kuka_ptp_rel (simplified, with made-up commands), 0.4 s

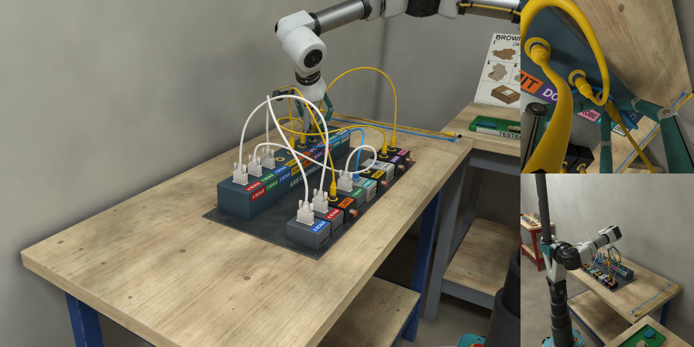R joints 102 -6 -115 58 -92 97 -45, 610 15 111, 17 -53 -83, 21 -81 55, 18, tips 0 -19 200, 13 10 203, -9 3 200. Torso joints 374. Base. Camera 22 1106 532, 53 -74 -41, -82 -58 0

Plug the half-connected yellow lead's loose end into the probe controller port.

PTP_REL {A1 -0.59, A2 -0.69, A3 -0.44, A4 -1.10, A5 -0.08, A6 0.43, A7 -0.07}
GRIP(2.7)
